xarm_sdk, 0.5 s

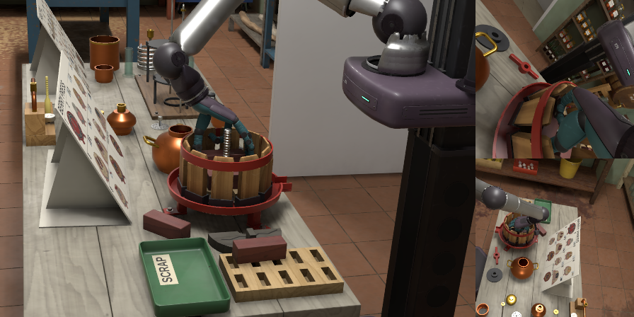R 439 -35 120, 1 24 -97, -99 -10 -4, 55, tips 15 0 124, 20 32 78, 2 108 126, -13 114 119, -30 108 100. Base. Camera 832 1543 799, -25 -89 -39, -97 24 6
arm.set_servo_cartesian([438.6, -35.0, 119.6, -177.7, 13.7, -83.9])
arm.set_gripper_position(489)
arm.move_thumb(15.3, -0.2, 124.3)
arm.move_index(19.6, 32.1, 78.3)
arm.move_middle(2.0, 108.0, 125.6)
arm.move_ring(-13.1, 114.0, 119.2)
arm.move_little(-30.0, 108.0, 100.0)
base.move(0.0, 0.0, 0.0)

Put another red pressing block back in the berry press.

arm.set_servo_cartesian([438.6, -35.2, 105.0, -177.6, 13.6, -83.9])
arm.set_gripper_position(495)
arm.move_thumb(18.9, -12.1, 123.2)
arm.move_index(19.6, 31.8, 79.0)
arm.move_middle(1.9, 120.2, 122.5)
arm.move_ring(-13.2, 114.2, 118.9)
arm.move_little(-30.0, 107.9, 100.0)
base.move(0.1, 0.0, 0.0)
